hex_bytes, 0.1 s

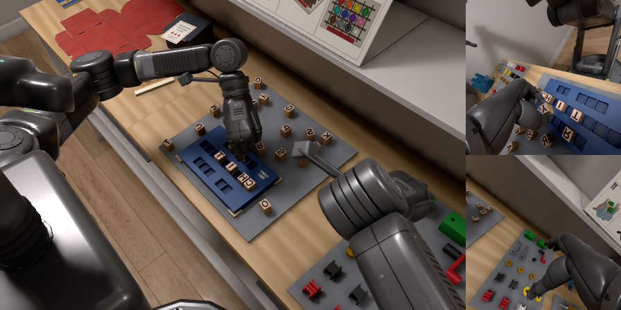R 166 580 300, 0 100 0, 78 0 63, 96, tips 15 -12 123, 21 106 124, 4 106 125, -13 107 122, -28 104 102. L -67 744 579, 1 100 0, -13 0 99, 8, tips 15 -31 124, 15 -64 125, 6 -45 62, -10 -42 56, -22 -42 51. Base. Camera 1612, -9 79 61, 99 11 0

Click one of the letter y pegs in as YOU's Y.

8008008008008008000008008008008008008008008008008008008008008008008A17D180D8087FCA0DFFF800800800800800800800800800800800800800800800800800800
